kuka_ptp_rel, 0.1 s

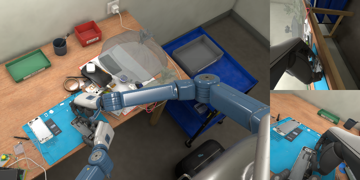R joints 51 18 -78 87 26 -55 69, 739 131 10, -4 27 -96, 98 21 2, 8, tips 24 45 155, 25 88 156, 9 62 106, -14 57 94, -30 55 85. L joints 30 48 -72 118 -7 -42 1, 639 126 19, 73 19 -66, -26 97 -1, 38, tips 19 -24 176, 21 -105 178, 9 -62 94, -14 -59 85, -30 -58 76. Torso joints 419. Camera 178 408 1323, 35 -40 -85, -59 -79 13

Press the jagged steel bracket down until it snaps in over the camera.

R: GRIP(8.5)
L: GRIP(23.5)
